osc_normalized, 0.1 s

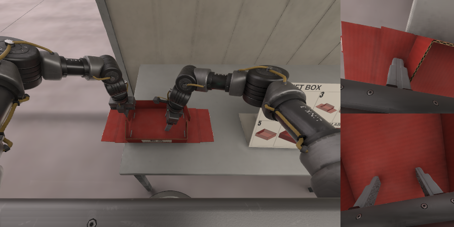R 511 14 817, 0 26 -97, 100 0 0, 72. L 552 220 823, 0 0 -100, -1 -100 0, 0. Base. Head 0 55. Camera 120 0 1447, 58 0 -82, 0 -100 0

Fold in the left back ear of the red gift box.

[0.000, 0.000, 0.000, 0.000, 0.000, 0.000, -0.31, -0.002, -0.084, 0.001, 0.000, 0.000, 0.000, 1.00, 0.000, 0.000, 0.000, 0.000, 0.000]
